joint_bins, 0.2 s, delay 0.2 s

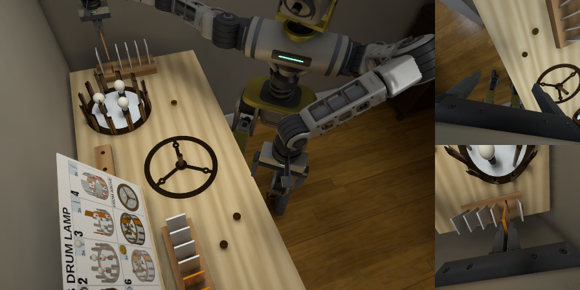R joints 98 120 -80 51 -103 100 72, -4 -763 216, 0 0 -100, 61 -79 0, 5. L joints 132 8 -135 93 -43 61 -126, 441 49 247, 0 0 -100, 0 -100 0, 110. Torso joints 459. Base. Camera 886 0 969, -56 -15 -81, -31 95 4

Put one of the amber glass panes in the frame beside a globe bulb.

83 122 152 126 154 129 139 1 128 128 128 128 128 128 128 255 128 128 128 128
